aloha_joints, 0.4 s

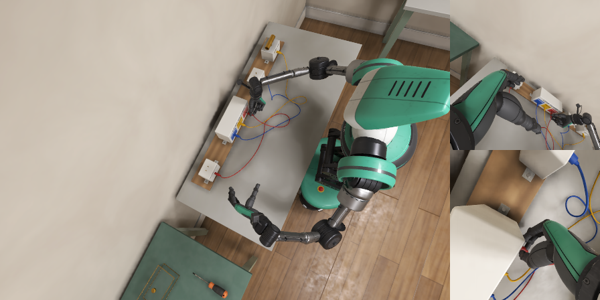R joints 61 25 -49 74 61 -94 143, 588 -99 57, 20 71 -68, -25 -63 -73, 6, tips 13 38 123, 24 60 125, 6 58 124, -10 43 56, -22 42 51. L joints 22 49 31 107 89 -86 61, 477 362 360, 21 -91 -36, -92 -31 25, 96, tips 15 12 123, 21 -106 124, 4 -106 125, -13 -107 122, -28 -104 102. Torso joints 253. Base. Camera 309 477 1402, 26 -23 -94, -95 -26 -20
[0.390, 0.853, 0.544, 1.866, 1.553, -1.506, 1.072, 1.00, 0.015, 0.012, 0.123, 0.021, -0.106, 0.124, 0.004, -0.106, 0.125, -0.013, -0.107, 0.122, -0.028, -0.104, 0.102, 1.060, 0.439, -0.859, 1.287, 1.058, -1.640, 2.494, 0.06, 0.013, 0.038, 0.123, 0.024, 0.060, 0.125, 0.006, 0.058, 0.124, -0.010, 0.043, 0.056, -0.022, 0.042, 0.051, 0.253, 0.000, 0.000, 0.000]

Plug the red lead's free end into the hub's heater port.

[0.396, 0.855, 0.533, 1.858, 1.551, -1.502, 1.070, 1.00, 0.015, 0.012, 0.123, 0.021, -0.106, 0.124, 0.004, -0.106, 0.125, -0.013, -0.107, 0.122, -0.028, -0.104, 0.102, 1.093, 0.405, -0.861, 1.201, 1.051, -1.627, 2.454, 0.00, 0.019, 0.066, 0.109, 0.021, 0.043, 0.118, 0.005, 0.045, 0.118, -0.010, 0.043, 0.056, -0.022, 0.042, 0.051, 0.253, 0.000, 0.000, 0.000]
